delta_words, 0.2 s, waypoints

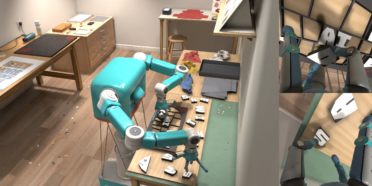R 226 1137 1021, -1 100 0, 49 1 87, 47, tips 0 -30 124, 94 0 110, 0 30 123, -96 0 108. L 106 1130 1472, 1 100 0, 69 0 -72, 45, tips 0 29 123, 87 0 116, 0 -30 123, -90 0 114. Base. Camera 1212, -2 54 84, 100 4 0

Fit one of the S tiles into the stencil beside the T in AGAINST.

R left 9 down 8 near 12 ccw 6t500501500i503500497m500499500r501500500 L left 22 down 2 near 52 ccw 19 close 15t500495499i504500497m500506498r498500499 B500500500
